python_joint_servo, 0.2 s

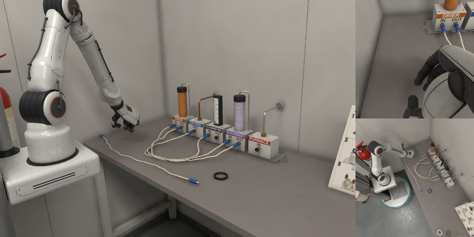R joints -30 21 132 -1 -10 66, 508 326 69, -7 57 -82, 93 -25 -26, 13, tips 24 42 154, 25 91 156, 9 62 105, -14 57 93, -30 55 85. Torso joints 506. Base. Camera -185 -1019 549, 60 75 -29, 77 -64 -5
arm.servo_j([-0.529, 0.364, 2.299, -0.011, -0.178, 1.154])
arm.gripper.move(0.013)
arm.move_thumb(0.024, 0.042, 0.154)
arm.move_index(0.025, 0.091, 0.156)
arm.move_middle(0.009, 0.062, 0.105)
arm.move_ring(-0.014, 0.057, 0.093)
arm.move_little(-0.030, 0.055, 0.085)
torso.move(0.506)
base.move(0.000, 0.000, 0.000)

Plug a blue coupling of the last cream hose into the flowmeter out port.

arm.servo_j([-0.619, 0.387, 2.317, 0.083, -0.287, 1.047])
arm.move_thumb(0.023, 0.042, 0.154)
arm.move_index(0.024, 0.091, 0.156)
arm.move_ring(-0.014, 0.058, 0.093)
arm.move_little(-0.030, 0.055, 0.084)
